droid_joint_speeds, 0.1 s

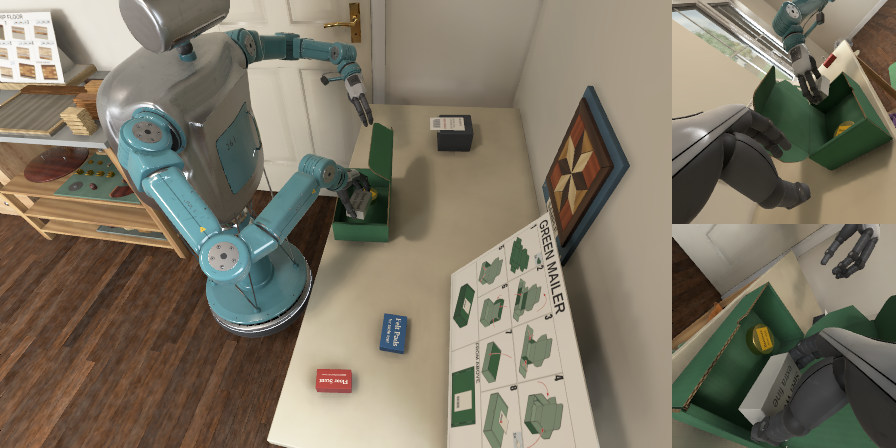R joints 64 37 -65 113 57 -61 -21, 499 -62 848, 34 -6 -94, 14 99 -1, 74, tips 14 2 125, 21 91 126, 4 92 125. L joints 20 68 -13 123 95 -43 -42, 466 237 918, 34 -25 -91, -37 85 -37, 46, tips 15 -16 125, 21 -78 125, 4 -78 126. Torso joints 240. Base. Camera 665 -751 1561, -22 63 -74, 97 23 -10

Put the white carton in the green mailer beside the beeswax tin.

[0.13, -0.18, -0.06, -0.32, 0.60, 0.05, -0.86, 0.38, 0.000, 0.000, 0.000, 0.000, 0.000, 0.000, 0.000, 0.000, 0.000, 0.01, 0.00, 0.00, 0.01, -0.01, 0.00, 0.01, 0.52, 0.000, 0.000, 0.000, 0.000, 0.000, 0.000, 0.000, 0.000, 0.000, 0.000, 0.000, 0.000, 0.00]
